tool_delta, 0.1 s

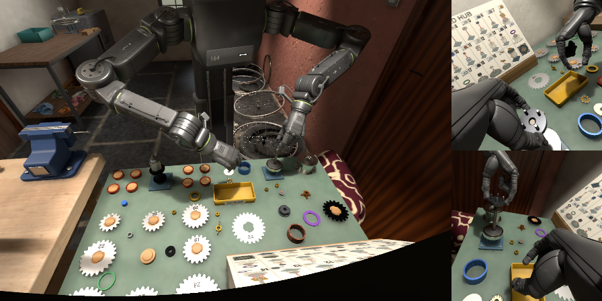R 18 473 479, 18 92 35, 92 -3 -40, 13, tips 13 21 105, 12 57 105, 5 36 62, -8 34 56, -18 33 50. L 182 447 544, -34 94 5, 14 0 99, 24, tips 13 -13 105, 13 -61 105, 5 -37 56, -8 -35 50, -18 -34 46. Base. Camera 1404, 0 66 75, 100 0 0

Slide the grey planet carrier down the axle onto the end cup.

R500500500500500500500t500500500i500500500m500500500r500500500l500500500 L494500517500500500485t500495499i500505499m500500500r500501501l500500500 B500500500
